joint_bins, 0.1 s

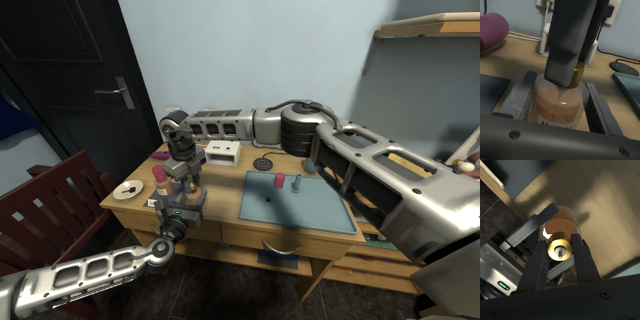R joints 92 3 -99 62 -84 83 -160, 517 14 844, 0 0 -100, 61 -79 0, 27. L joints 57 31 -101 100 -47 -53 -67, 525 9 807, 89 -45 -6, -45 -89 0, 55. Torso joints 326. Base. Head -17 36. Camera 123 -26 1215, 77 -24 -59, -29 -96 0

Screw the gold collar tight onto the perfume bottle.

134 127 121 128 137 125 168 52 130 129 128 131 131 128 126 105 124 128 128 128 128 128
